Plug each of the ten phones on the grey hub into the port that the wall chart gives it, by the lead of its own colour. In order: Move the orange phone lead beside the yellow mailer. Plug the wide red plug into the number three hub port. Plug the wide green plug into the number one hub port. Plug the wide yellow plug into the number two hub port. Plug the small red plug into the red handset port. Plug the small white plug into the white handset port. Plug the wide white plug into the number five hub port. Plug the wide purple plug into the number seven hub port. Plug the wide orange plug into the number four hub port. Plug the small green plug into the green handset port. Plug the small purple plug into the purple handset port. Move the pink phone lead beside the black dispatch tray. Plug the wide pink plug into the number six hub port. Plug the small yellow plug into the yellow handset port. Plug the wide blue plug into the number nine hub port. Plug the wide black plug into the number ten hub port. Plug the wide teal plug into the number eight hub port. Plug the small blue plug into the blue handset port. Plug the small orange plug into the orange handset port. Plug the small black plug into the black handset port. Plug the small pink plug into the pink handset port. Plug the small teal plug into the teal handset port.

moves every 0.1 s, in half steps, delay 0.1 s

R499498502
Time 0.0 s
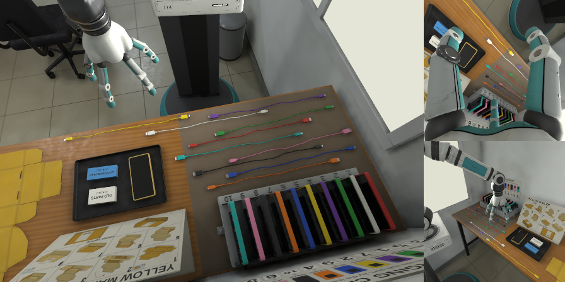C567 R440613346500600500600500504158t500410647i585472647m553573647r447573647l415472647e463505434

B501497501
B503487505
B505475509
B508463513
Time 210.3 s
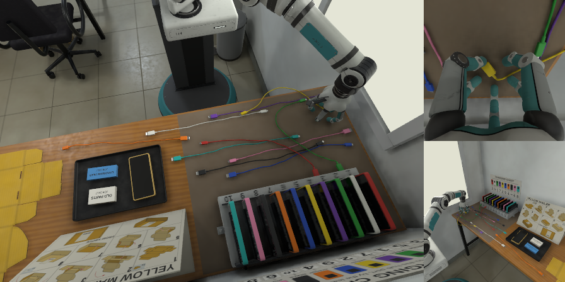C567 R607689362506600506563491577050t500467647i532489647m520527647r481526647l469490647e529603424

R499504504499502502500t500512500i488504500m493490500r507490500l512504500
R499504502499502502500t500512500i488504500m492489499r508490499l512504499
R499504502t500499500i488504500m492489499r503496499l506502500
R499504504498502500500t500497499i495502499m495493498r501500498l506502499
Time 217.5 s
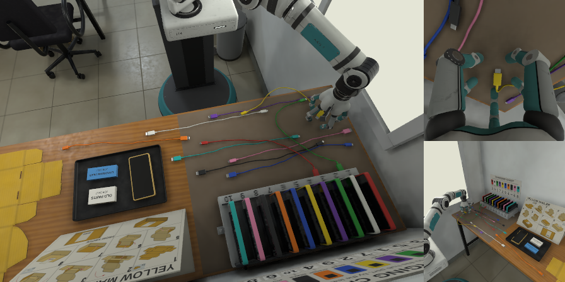C567 R604688357500600501506499600074t500455646i543486646m526536647r474536647l458486646e529605423

R500480508506508499500
R500480510506508499500
R500480510506508499500
R498480509506508499500
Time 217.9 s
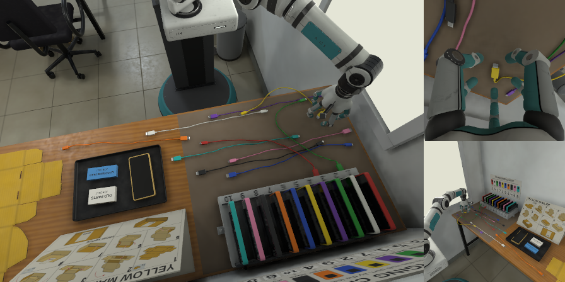C567 R605683359501600506513494599074t500455646i543486646m526536647r474536647l458486646e528604422

R498480509506508501500
R499484506
R499492504502502500500
R497496503
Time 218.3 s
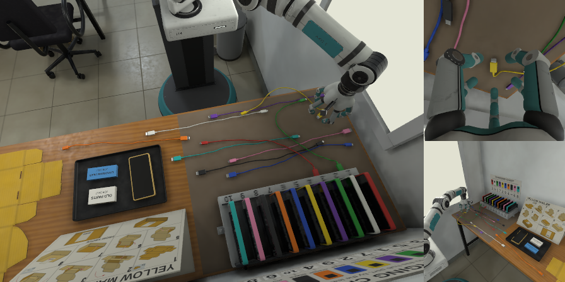C567 R605681360502600509517491598074t500455646i543486646m526536647r474536647l458486646e529605422

hold
hold
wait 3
R499498504500512500500
R499496506500524500500
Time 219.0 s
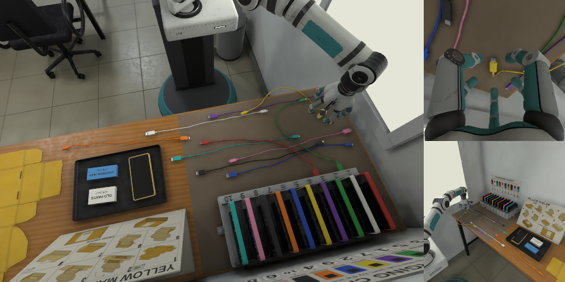C567 R605681360502600509518491598074t500455646i543486646m526536647r474536647l458486646e528605422

R500496508502530500500
R500496508501532498500
R500496508501534498500
R500494508502536500500
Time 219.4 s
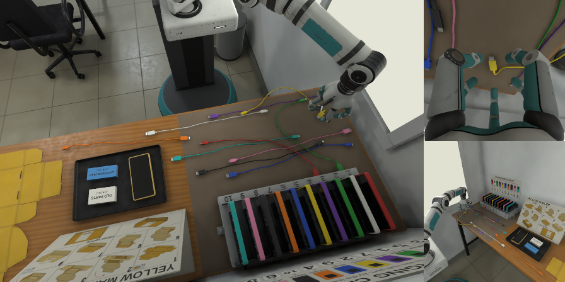C567 R606681361505599509540490591074t500455646i543486646m526536647r474536647l458486646e527601423

R500496508502534500500
R500496508502534500500
R500496508502530500500
R499496506500526498500
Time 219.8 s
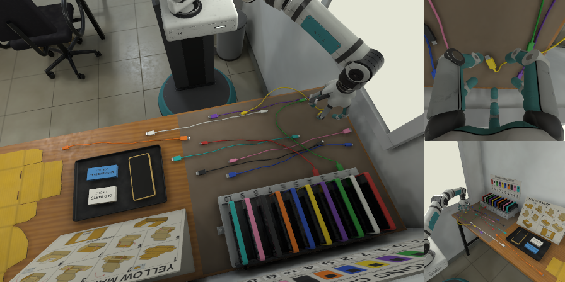C567 R606680362507599509562488577074t500455646i543486646m526536647r474536647l458486646e527599424

R499496506500520500500
R497496505500512500500
R499498502500506500500
hold
